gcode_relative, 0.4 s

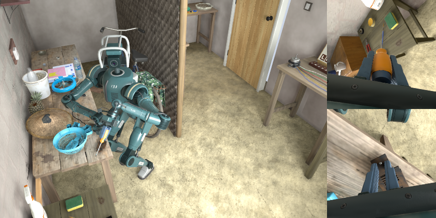R 309 85 26, 0 0 -100, -36 93 0, 14. L 446 332 308, 71 12 -69, -68 -14 -72, 30. Base. Camera 1021 1305 1349, -59 -52 -62, -65 76 -1

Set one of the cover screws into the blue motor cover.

T1 G91 G1 X0.2 Y-0.1 Z-3.1
T2 G91 G1 X0.0 Y0.0 Z0.0 A0.0 B0.0 C0.0 S0.0
